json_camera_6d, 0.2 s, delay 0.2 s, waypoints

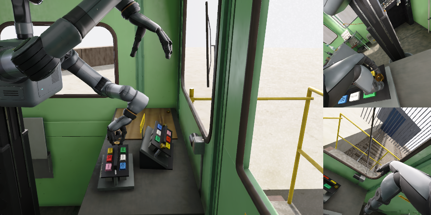R -38 -182 937, -1 95 31, 100 3 -5, 96, tips 17 -13 122, 29 106 123, 6 107 125, -18 107 121. L -205 161 1271, -1 95 30, 92 -11 37, 11, tips 18 -27 123, 25 -63 125, 6 -45 64, -14 -43 56. Base. Camera 639, 1 -95 -31
{"right": {"position": [-0.038, -0.182, 0.937], "rotation": [0.059, -0.311, 0.949, 0.998, 0.028, -0.053], "gripper": 0.096, "thumb": [0.017, -0.013, 0.122], "index": [0.029, 0.106, 0.123], "middle": [0.006, 0.107, 0.125], "ring": [-0.018, 0.107, 0.121]}, "left": {"position": [-0.205, 0.161, 1.271], "rotation": [-0.390, -0.282, 0.877, 0.921, -0.112, 0.374], "gripper": 0.011, "thumb": [0.018, -0.027, 0.123], "index": [0.025, -0.063, 0.125], "middle": [0.006, -0.045, 0.064], "ring": [-0.014, -0.043, 0.056]}, "base": [0.000, 0.000, 0.000]}

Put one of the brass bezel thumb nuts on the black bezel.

{"right": {"position": [-0.039, -0.182, 0.937], "rotation": [0.059, -0.312, 0.948, 0.998, 0.028, -0.053], "gripper": 0.096, "thumb": [0.017, -0.013, 0.122], "index": [0.029, 0.106, 0.124], "middle": [0.006, 0.107, 0.125], "ring": [-0.018, 0.107, 0.121]}, "left": {"position": [-0.207, 0.160, 1.273], "rotation": [0.439, -0.271, 0.857, 0.898, 0.162, -0.409], "gripper": 0.000, "thumb": [0.019, -0.042, 0.119], "index": [0.024, -0.049, 0.120], "middle": [0.006, -0.044, 0.065], "ring": [-0.013, -0.042, 0.057]}, "base": [-0.001, 0.000, 0.000]}
